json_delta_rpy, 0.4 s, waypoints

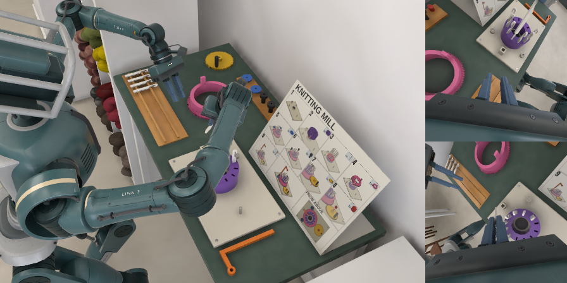R 496 -6 209, -11 49 -87, 83 -43 -35, 4. L 444 188 163, 18 -54 -82, -86 -49 13, 20. Base. Camera 184 -861 1143, 23 63 -74, 94 -34 0

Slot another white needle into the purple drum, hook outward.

{"right": {"position": {"x": 21.5, "y": -35.8, "z": 5.7}, "rotation": {"roll": -15.4, "pitch": -14.0, "yaw": 46.4}, "grip": 0.00}, "left": {"position": {"x": -27.3, "y": 97.8, "z": -36.8}, "rotation": {"roll": 11.7, "pitch": 9.0, "yaw": 25.8}}, "base": {"forward": 0.3, "left": -0.5, "turn_left": 0.0}}
